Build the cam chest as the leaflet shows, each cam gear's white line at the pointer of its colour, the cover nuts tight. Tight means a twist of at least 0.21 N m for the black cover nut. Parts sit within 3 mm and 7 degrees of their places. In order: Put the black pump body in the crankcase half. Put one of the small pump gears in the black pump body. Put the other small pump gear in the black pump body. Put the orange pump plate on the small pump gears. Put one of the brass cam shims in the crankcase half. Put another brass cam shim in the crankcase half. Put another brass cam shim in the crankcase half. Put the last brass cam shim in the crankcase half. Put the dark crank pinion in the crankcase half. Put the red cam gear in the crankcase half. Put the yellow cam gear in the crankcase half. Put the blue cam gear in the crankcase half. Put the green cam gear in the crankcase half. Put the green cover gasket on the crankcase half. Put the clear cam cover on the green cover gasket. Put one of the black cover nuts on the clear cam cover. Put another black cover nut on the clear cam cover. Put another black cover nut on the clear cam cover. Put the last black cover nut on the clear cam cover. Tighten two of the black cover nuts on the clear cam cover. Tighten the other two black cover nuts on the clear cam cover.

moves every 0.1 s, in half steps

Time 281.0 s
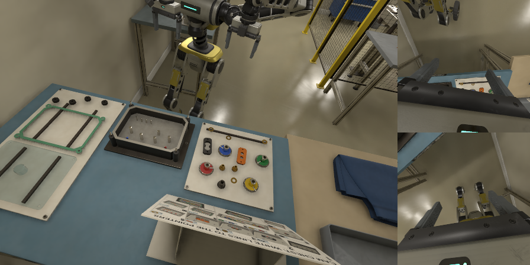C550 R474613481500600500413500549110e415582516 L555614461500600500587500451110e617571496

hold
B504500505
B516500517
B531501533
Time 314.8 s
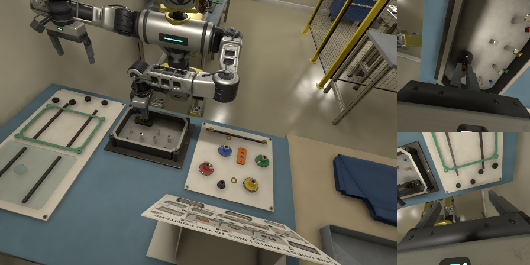C550 R399615418495600501402495520110e358590467 L461661395500600500492500400011e531601380

L500520500
L500522500
L502524499
L502522499
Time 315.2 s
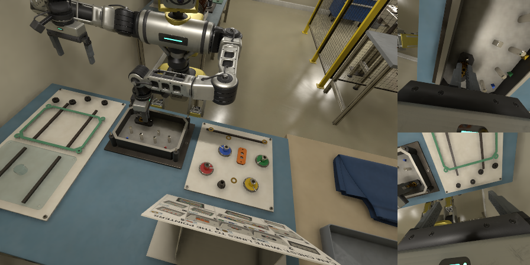C550 R399615418495600501402495520110e358590467 L461666395499600500492500400011e531603380

L502514499
hold
hold
L502502499499500498514
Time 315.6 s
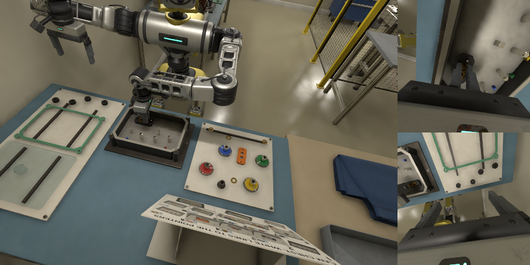C550 R399615418495600501402495520110e358590467 L461667395499600500492500400014e531604380

L502502499499500498507
L500496500
L502478499
L506458498500498500500
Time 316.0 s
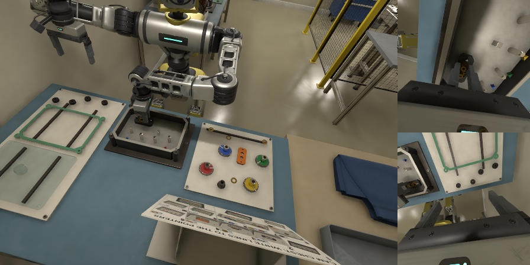C550 R399615418495600501402495520110e358590467 L461664395500600500492500400018e531603380

L529442491500488500500
L558436483500476500507
L592454472500464500500
L613480466500456500504e622484507
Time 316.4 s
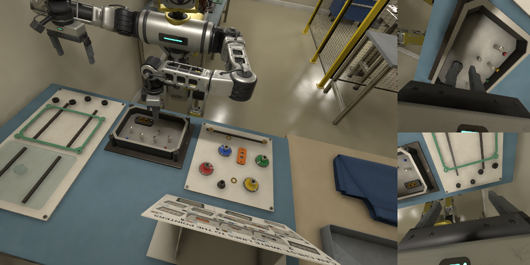C550 R399615418495600501402495520110e358590467 L476654391500600499513499401029e544598380

L623496464502452499500e631490519
L625500464502450499504
L625502464502450499500
L625502464500450500504
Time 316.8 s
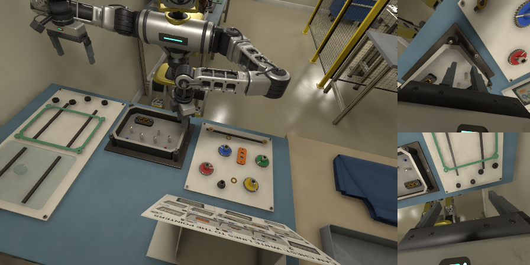C550 R399615418495600501402495520110e358590467 L503653383499600500547501412037e572597386

L625502464499450498500
L625500464501452497504
L625500462501452497500e588502574
L625500462500450500504e576500578
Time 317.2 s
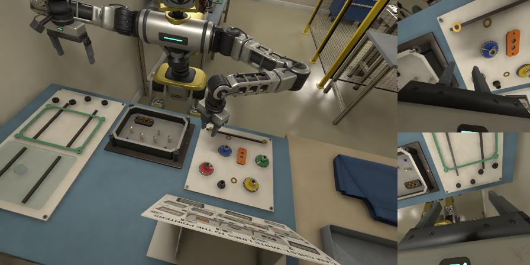C550 R399615418495600501402495520110e358590467 L526653376500600500573500431041e594598401

L625502462500450500500e568502579
L623502464499452498503
L617514465499456498500
L604532470499460498500
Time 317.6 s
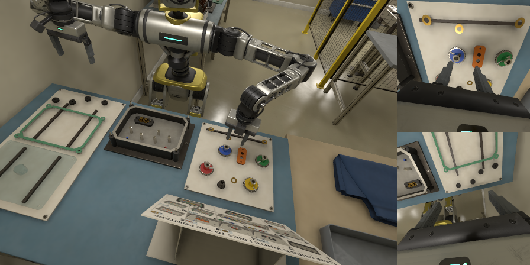C550 R399615418495600501402495520110e358590467 L552655368499600500592501461048e606600417

L577554477499470498500
L548568484500480500500
L522560492500490500500
L507542497499496498505
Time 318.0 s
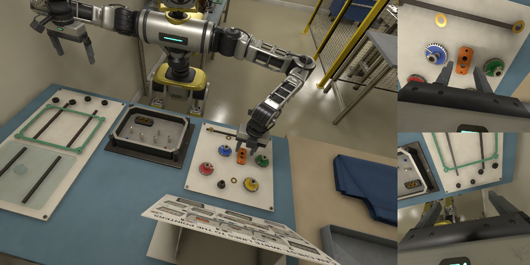C550 R399615418495600501402495520110e358590467 L564667364499600500597501477048e608603421

L500524500
L498512501
L500504500500502500497
hold
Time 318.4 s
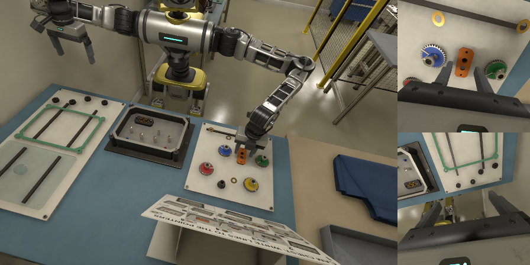C550 R399615418495600501402495520110e358590467 L564671364500600500597500477050e608603420

hold
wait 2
L498518501
L498532501500498500500
L500528500
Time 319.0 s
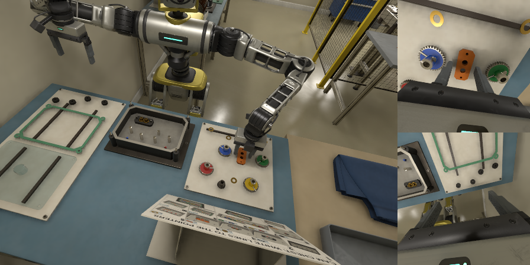C550 R399615418495600501402495520110e358590467 L564674364500600500597500477050e608604420

L499512498
L500504500
hold
hold
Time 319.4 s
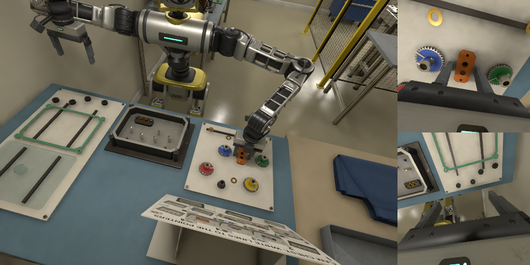C550 R399615418495600501402495520110e358590467 L564676364500600500598500478050e607605420

L500500500500500500479
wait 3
L500500500500500500492
hold
hold
L500480500
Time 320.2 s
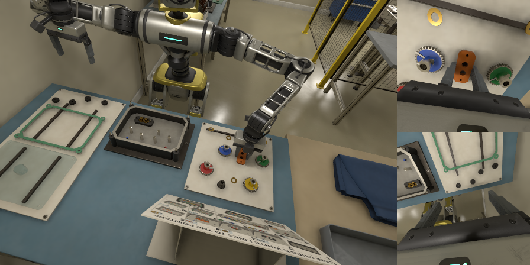C550 R399615418495600501402495520110e358590467 L564676364500600500598500478036e607605420

L498456501500502500500
L486426503500506500500
Re500502500 L467410510500514500500e498476494
L434418518500528500500
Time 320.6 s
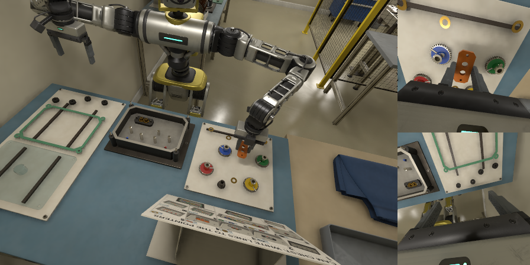C550 R399615418495600501402495520110e358590467 L561662365500600500596500473036e608601420

L404438528500540500500
L387466534502548499500
L379488535502550499500
L375498536501552502500e440488426
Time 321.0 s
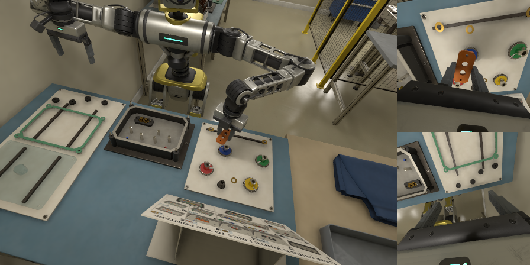C550 R399615418495600501402495520110e358590467 L538653372501600500582499443036e600599408

L373500537501552502500
L375500536501552502500
L375500538501552502500
L375500536501552502500
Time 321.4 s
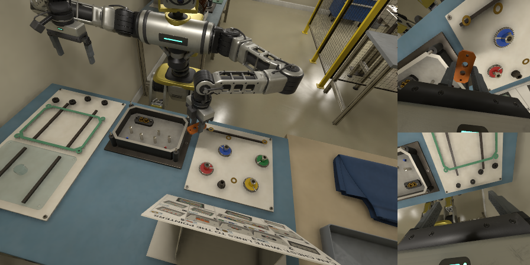C550 R399615418495600501402495520110e358590467 L511653380500600500554500416036e582597392

L375500536500552500500
L375500536500552500500e379494451
L375500536499552503500e378492465
L375500536499552503500
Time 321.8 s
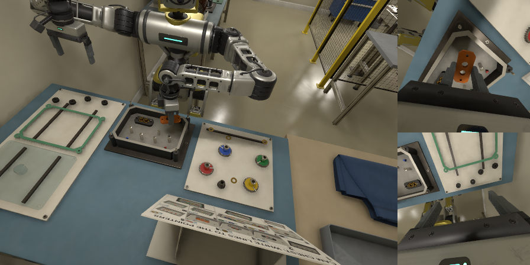C550 R399615418495600501402495520110e358590467 L484653388500600500518500402036e556596381

L379506537500550500500
L392518532500546500500
L413532524501538502500
L447536513499522503500
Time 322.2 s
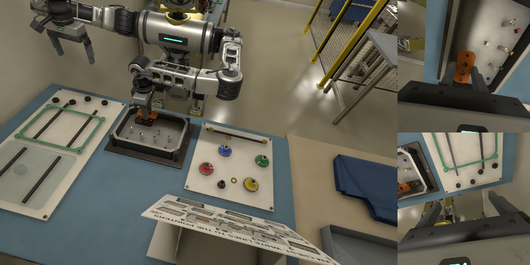C550 R398615418495600501402495520110e358590467 L461657395501600500484500401036e532599380

L479534506499508503500
L496522500
L499512498
L499504498500500500500
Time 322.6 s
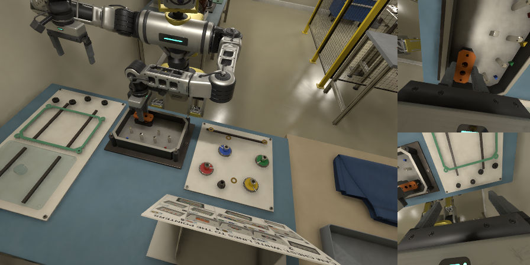C550 R399615418495600501402495520110e358590467 L458662396500600500480500402036e529602381

hold
hold
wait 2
L500510500
L500520500
